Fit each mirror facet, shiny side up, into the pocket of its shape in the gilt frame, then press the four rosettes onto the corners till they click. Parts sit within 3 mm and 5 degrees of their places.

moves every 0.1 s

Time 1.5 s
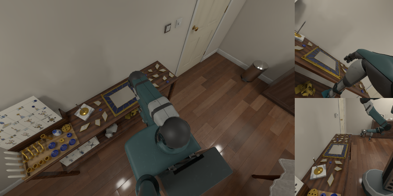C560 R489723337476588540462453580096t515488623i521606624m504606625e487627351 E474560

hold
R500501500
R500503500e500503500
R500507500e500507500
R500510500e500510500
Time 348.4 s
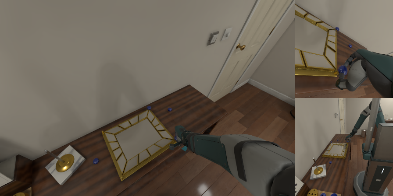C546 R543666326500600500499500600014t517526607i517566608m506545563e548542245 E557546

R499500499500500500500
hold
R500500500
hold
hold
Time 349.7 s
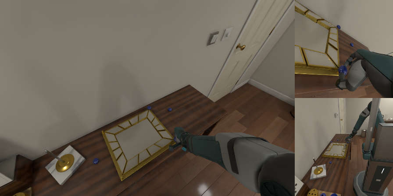C546 R543671326500600500499500600014t517526607i517566608m506545563e548544249 E557546

R500504500
R500503500
R500503500
R500503500
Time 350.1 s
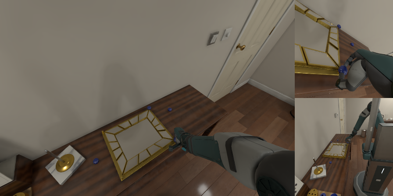C546 R543672326500600500499500600014t517526607i517566608m506545563e548545250 E557546

R500503500
hold
hold
R500500500
R500498500
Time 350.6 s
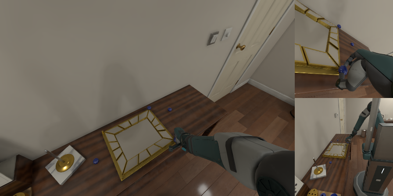C546 R543672326500600500499500600014t517526607i517566608m506545563e548545250 E557546

R500497500
R500496500
R500496500
hold
hold
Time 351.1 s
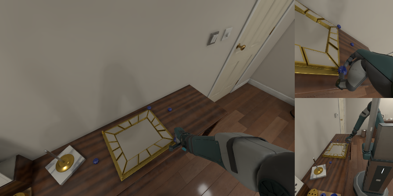C546 R543671326500600500499500600014t517526607i517565608m506545563e548545249 E557546

R500499500t501503498i501496499
R500500500t500500499i500500501
Rt500498500i500502500
Rt499495501i499504499
Rt499493501i499508499m500499503
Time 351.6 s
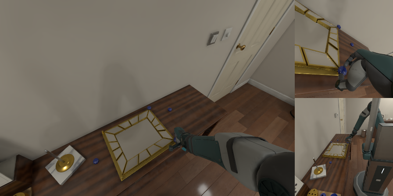C546 R543671326500600500499500600019t517523608i517568608m506545563e548545250 E557546

Rt499495499m500499507
Rt500499499i500504500m500498507
Rt500501499m500499507
Rm500500505
